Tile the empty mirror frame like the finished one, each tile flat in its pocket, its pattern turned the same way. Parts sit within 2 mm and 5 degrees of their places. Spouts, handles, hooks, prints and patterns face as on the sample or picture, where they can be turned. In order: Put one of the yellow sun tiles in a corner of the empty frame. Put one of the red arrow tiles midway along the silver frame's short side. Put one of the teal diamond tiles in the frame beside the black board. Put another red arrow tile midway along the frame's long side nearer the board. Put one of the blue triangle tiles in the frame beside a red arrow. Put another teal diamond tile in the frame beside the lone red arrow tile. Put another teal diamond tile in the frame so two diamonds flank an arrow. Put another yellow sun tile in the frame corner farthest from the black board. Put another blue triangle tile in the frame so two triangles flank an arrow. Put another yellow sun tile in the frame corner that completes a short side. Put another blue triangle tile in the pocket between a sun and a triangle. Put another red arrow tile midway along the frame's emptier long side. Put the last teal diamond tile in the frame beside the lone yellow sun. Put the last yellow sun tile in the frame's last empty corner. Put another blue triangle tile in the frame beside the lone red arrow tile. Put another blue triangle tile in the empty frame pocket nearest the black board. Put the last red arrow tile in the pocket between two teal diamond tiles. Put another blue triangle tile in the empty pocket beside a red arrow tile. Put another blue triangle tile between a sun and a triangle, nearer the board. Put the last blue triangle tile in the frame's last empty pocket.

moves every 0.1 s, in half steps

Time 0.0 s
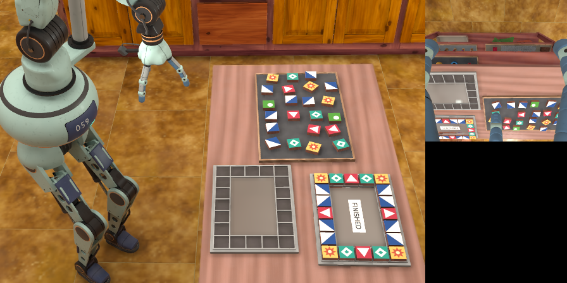C543 R447765601500600500553500585142t500418647i571541647m429541647e380651623

Rt500501500i499499500m501499500
Rt500502500i495497501m505497501
Rt500506502i481489506m519489506
Rt500507501i481489505m519489505
Rt500506501i481489503m519489503
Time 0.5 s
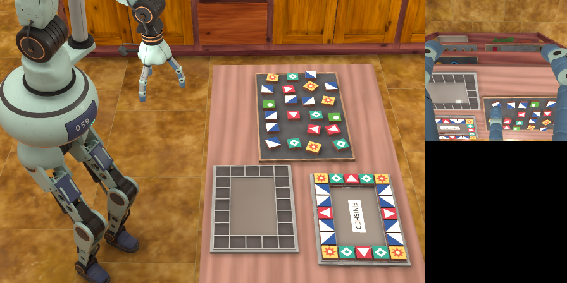C543 R447765601500600500553500585121t500424648i556532651m444532651e380651623

Rt500505500i481489501m519489501
Rt500506501i481489500m519489500
Rt500507500i481489498m519489498
Rt500508500i484491497m516491497
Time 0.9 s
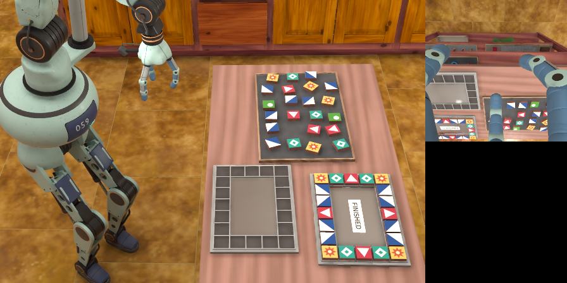C543 R447765601500600500553500585081t500432649i533519652m467519652e380651623

Rt500509499i489494496m511494496
Rt500511498i492495496m508495496
Rt500510498
hold
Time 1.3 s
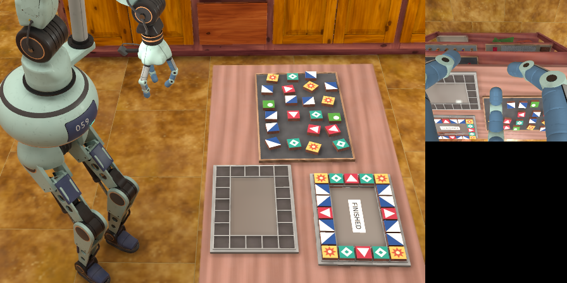C543 R447765601500600500553500585053t500445647i521512647m479512647e380651623

hold
Ri499500500m501500500 B500500501
B501499505
B502499511
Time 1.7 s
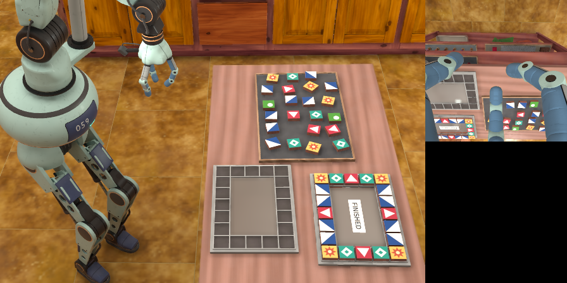C543 R447765601500600500552500585050t500447646i520511647m480511647e381651622

B503498517
B503498522
B504497527
B505497532
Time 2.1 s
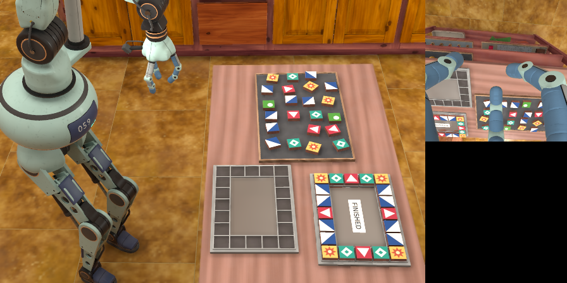C543 R450765605500600500546500589050t500447646i520511647m480511647e382651622

B506496537
B507496542
B508495546
B508495551
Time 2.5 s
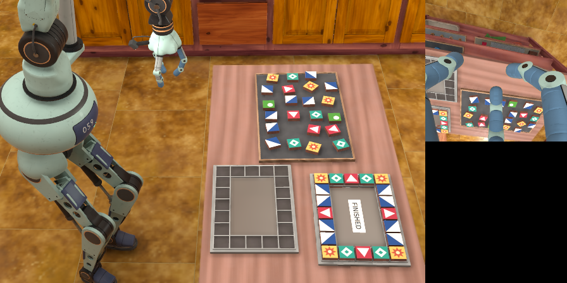C543 R454765613500600500534500594050t500447646i520511647m480511647e384651621

B509495555
B510494560
B510494563
B511494566
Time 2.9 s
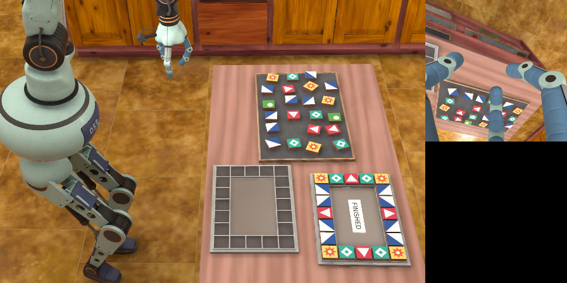C543 R458765626500600500516500599050t500447646i520511647m480511647e388651620

B512493570
B512493573
B512493575
B512493577
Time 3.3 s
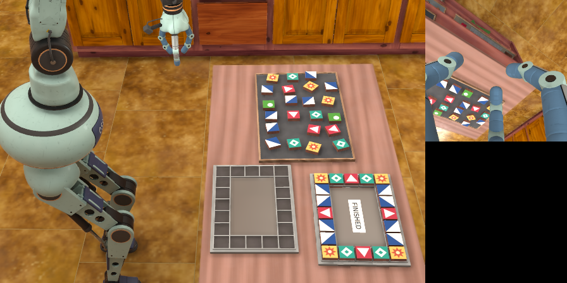C543 R460765641500600500493500600050t500447646i520511647m480511647e392651620

B513492580
B514492583
B514492583
B514492583
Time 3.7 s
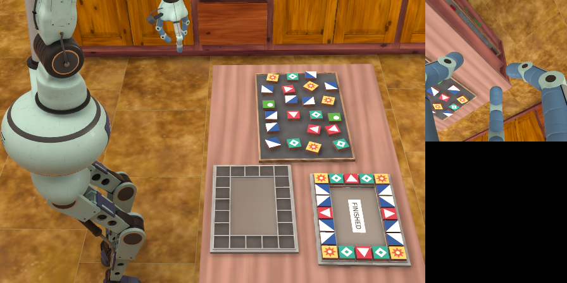C543 R457765658500600500469500595050t500447646i520511647m480511647e397651621

B514492585
B514492586
B514492585
B514492586
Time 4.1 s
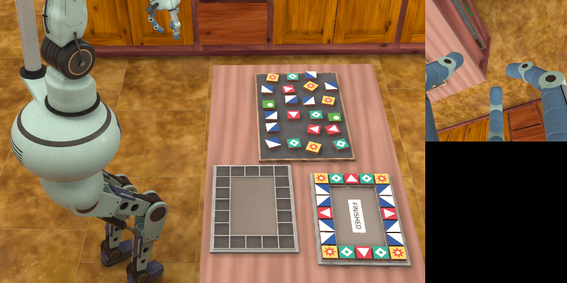C543 R450765675500600500445500584050t500447646i520511647m480511647e402651623

B514492585
B514492584
B514492582
B513493580
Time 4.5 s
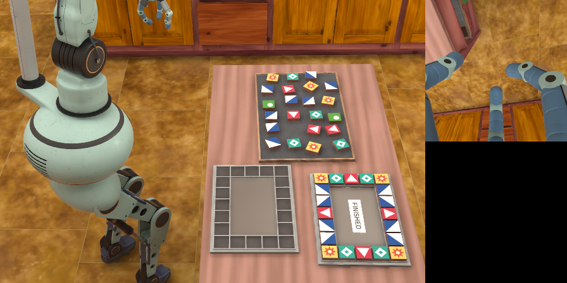C543 R440765689500600500426500567050t500447646i520511647m480511647e406651627

B513493578
B513493577
B512493574
B511493571
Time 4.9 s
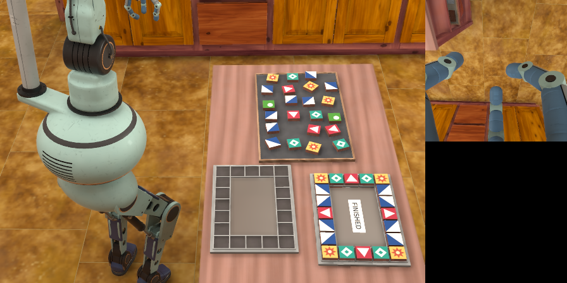C543 R427765699500600500412500548050t500447646i520511647m480511647e409651631

B511493568
B511494565
B510494561
B509494557
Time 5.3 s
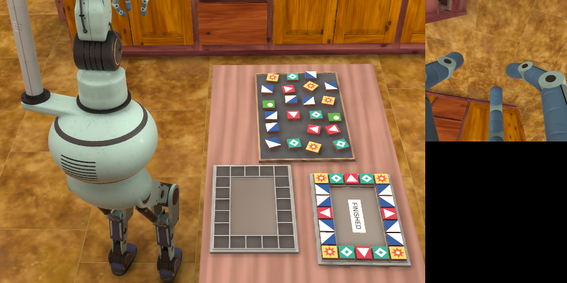C543 R415765705500600500405500530050t500447646i520511647m480511647e410651634

B508495551
B508495548
B507496543
B506496538
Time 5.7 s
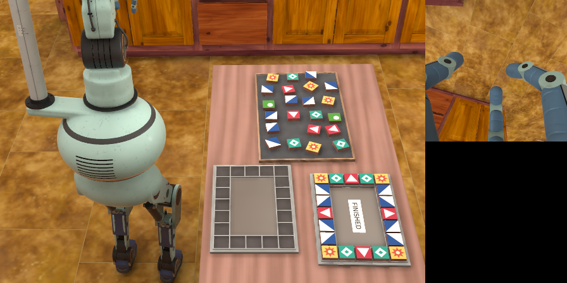C543 R407765707500600500402500518050t500447646i520511647m480511647e411651637

B505497534
B505497528
B504498523
B503498518
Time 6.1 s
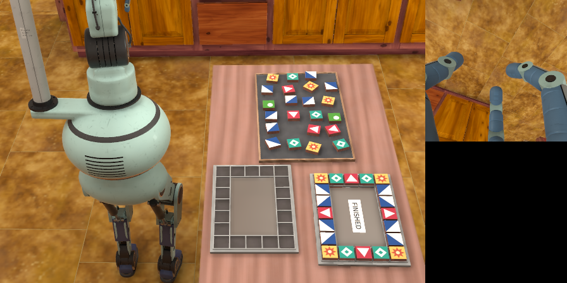C543 R400765709500600500400500509050t500447646i520511647m480511647e411651639

B502499513
B501499507
hold
hold
hold
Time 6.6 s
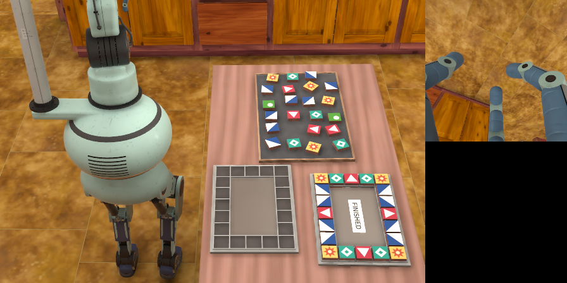C543 R399765709500600500400500507050t500447646i520511647m480511647e411651639

E491500
E471498
E443497
E414495
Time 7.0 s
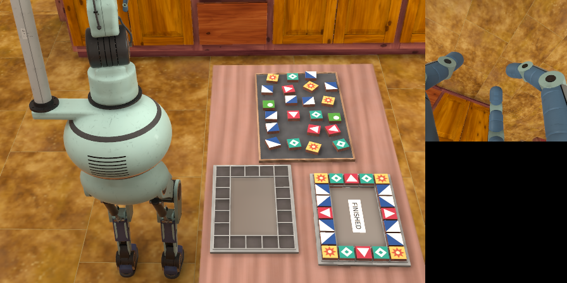C543 R399765709500600500400500507050t500447646i520511647m480511647e411651639

E387494
E364493
E348492
E337492
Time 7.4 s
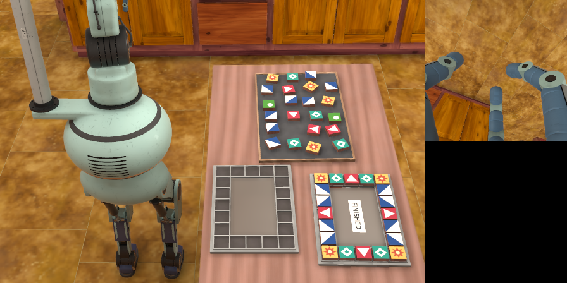C543 R399765709500600500400500507050t500447646i520511647m480511647e411651639

E333491
E336491
E346492
E363493
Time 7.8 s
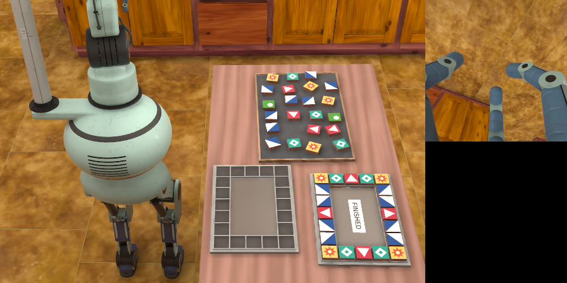C543 R399765709500600500400500507050t500447646i520511647m480511647e411651639

E386494
E413495
E445497
hold
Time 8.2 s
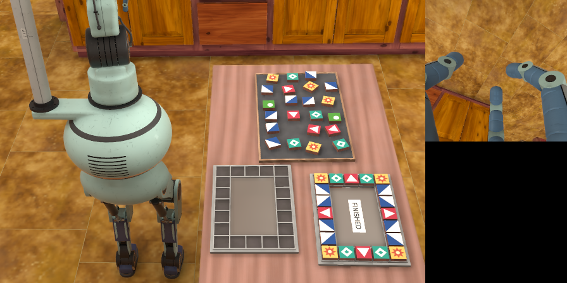C543 R399765709500600500400500507050t500447646i520511647m480511647e411651639

hold
hold
hold
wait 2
R504500499
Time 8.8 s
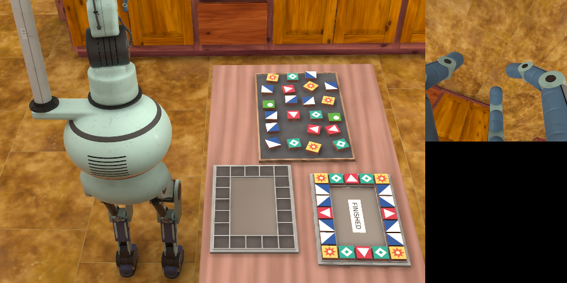C543 R399765709500600500400500507050t500447646i520511647m480511647e411651639

R520504496
R541508492500502500500
R564512490
R579516486500502500500
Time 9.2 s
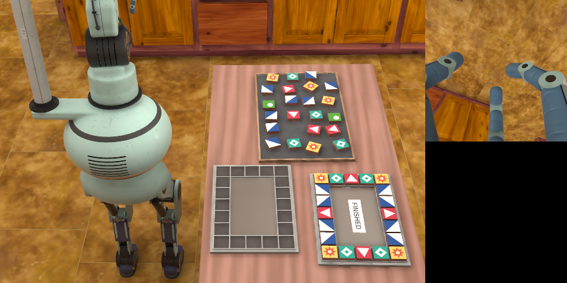C543 R407767707500600500400500508050t500447646i520511647m480511647e412650639

R593522484500504500500
R601524484
R605526481499504498500
R607528482
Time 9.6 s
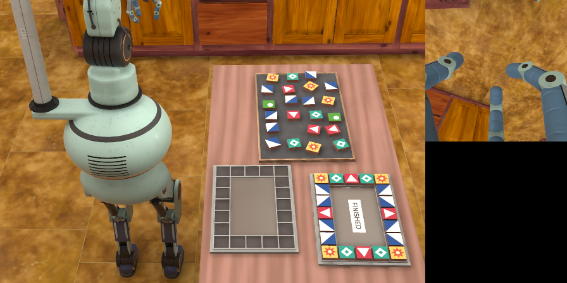C543 R429772703499600500401499510050t500447646i520511647m480511647e415651640

R605528483499502498500
R605528483500504500500
R605530483
R605532483499504498500
